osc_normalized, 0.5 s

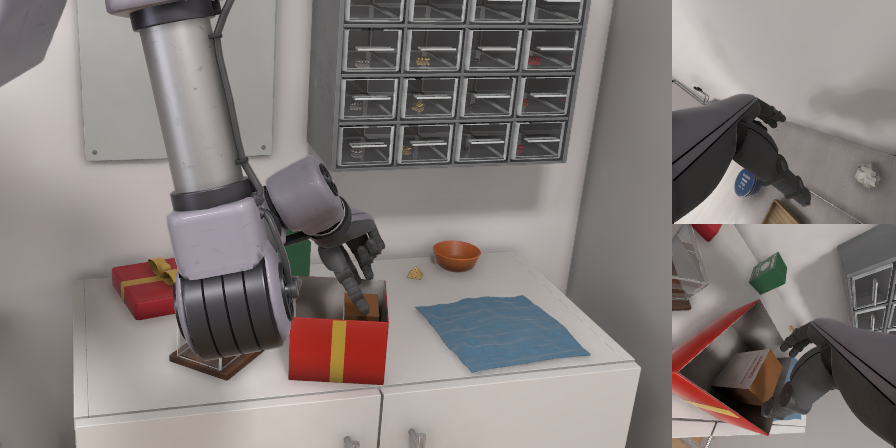R 384 -424 112, 3 -49 -87, 100 4 1, 78, tips 15 0 124, 25 93 126, 5 93 125, -11 40 64, -27 38 58. L 370 352 143, 9 -4 -100, -33 -94 1, 96, tips 15 12 123, 26 -105 124, 5 -106 125, -16 -106 122, -40 -102 103. Base. Camera -756 -413 666, 93 2 -37, 5 -100 5

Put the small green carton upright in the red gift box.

[0.458, 0.340, 0.210, 0.042, -0.071, 0.286, -0.85, 0.000, -0.009, 0.000, 0.001, 0.018, 0.000, 0.000, 0.018, 0.000, 0.000, 0.000, 0.000, 0.000, 0.000, 0.000, 0.000, 0.000, 0.000, 0.000, 0.000, 0.000, -1.00, 0.000, 0.000, 0.000, 0.000, 0.000, 0.000, 0.000, 0.000, 0.000, 0.000, 0.000, 0.000, 0.000, 0.000, 0.000, 0.000, 0.000, 0.000]
